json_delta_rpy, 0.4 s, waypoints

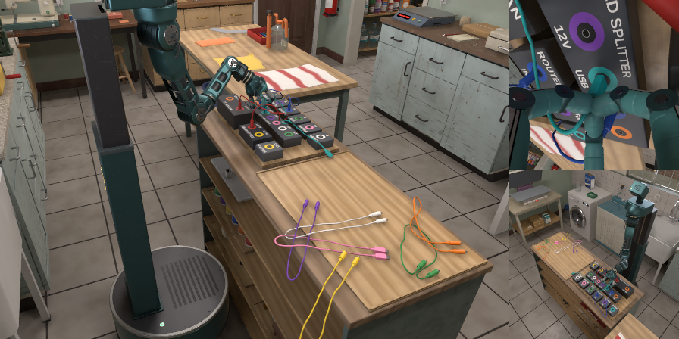R 534 174 972, 45 13 -88, -64 73 -22, 0, tips 0 -10 137, 5 3 135, -9 5 137. Base. Camera -180 -1329 1717, 34 77 -54, 92 -40 1

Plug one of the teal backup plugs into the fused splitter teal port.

{"arm": {"position": {"x": -0.3, "y": -1.1, "z": -8.2}, "rotation": {"roll": -0.5, "pitch": 0.0, "yaw": -0.2}, "grip": 0.09, "thumb": {"thumb_x": 0.0, "thumb_y": 19.0, "thumb_z": -16.7}, "index": {"index_x": -21.0, "index_y": -12.0, "index_z": -22.2}, "middle": {"middle_x": 24.1, "middle_y": -14.1, "middle_z": -24.9}}}
